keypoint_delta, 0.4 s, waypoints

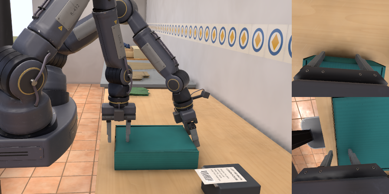R -81 384 917, 1 100 0, 99 -1 12, 50. L 185 402 990, 31 95 4, 11 1 -99, 100. Base. Camera 458, 1 25 97, 100 -3 0

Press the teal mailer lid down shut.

R501501500498501500498502500 L500501500500499499498500499 B500500500
